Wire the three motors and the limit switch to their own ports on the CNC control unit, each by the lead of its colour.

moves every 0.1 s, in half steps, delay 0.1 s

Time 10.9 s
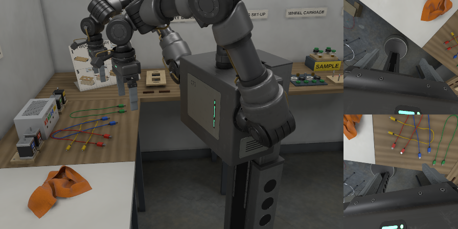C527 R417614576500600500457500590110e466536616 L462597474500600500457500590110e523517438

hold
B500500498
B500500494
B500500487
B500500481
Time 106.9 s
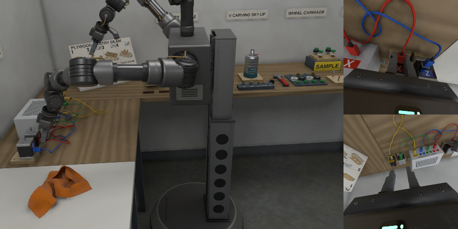C527 R391610653452588498504499400031e448536710 L348681558462592497505499400018e417590524

hold
hold
L502500502502502500519
hold
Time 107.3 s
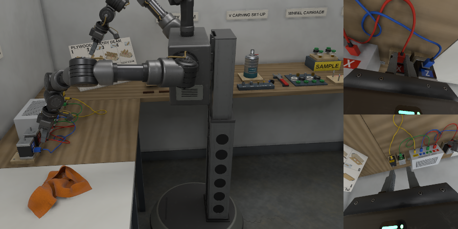C527 R391610653452588498504499400031e448536710 L348681558462592497505499400018e417590524

hold
hold
L502496500
L512482501
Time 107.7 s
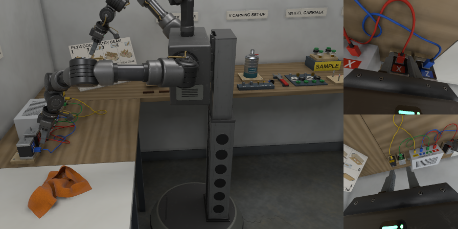C527 R391610653452588498504499400031e448536710 L349681558462592498505500400037e417590523

L526460502
L546432503
L566412503
L580404502e534422465
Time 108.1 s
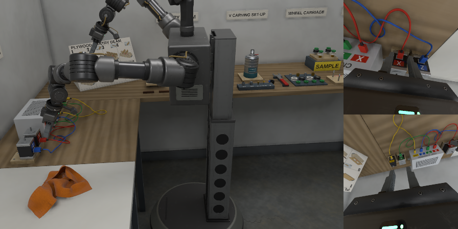C527 R391610653452588497504499400031e448536710 L356671559461592499505500400037e419584519

L584406502500498498540e536424469
L577418504500498498540
L564434503500500498540
L542460501498500498540
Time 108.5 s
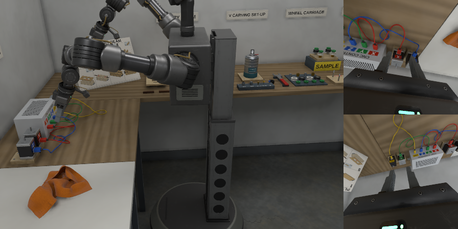C527 R391610653452588497504499400031e448536710 L372653560461592498505500400055e426570512

L524476500500500498538
L510490501
hold
hold
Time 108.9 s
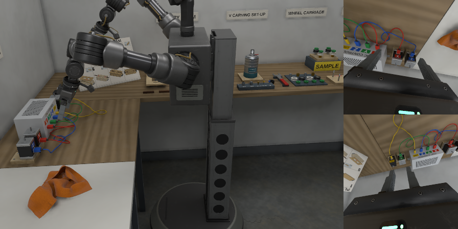C527 R391610653452588497504499400031e448536710 L376648560462592498505500400100e429565510

hold
hold
hold
hold
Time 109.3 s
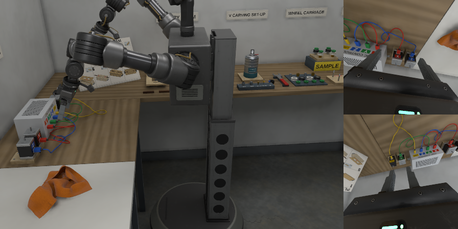C527 R391610653452588498504499400031e448536710 L376648560462592498505500400100e429565510

hold
hold
hold
hold
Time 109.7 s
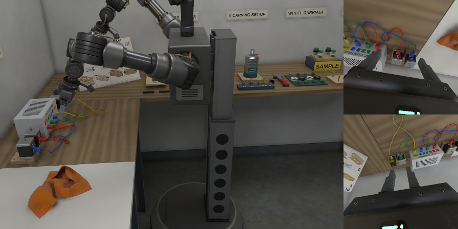C527 R391610653452588498504499400031e448536710 L376648560462592498505500400100e429565510

done
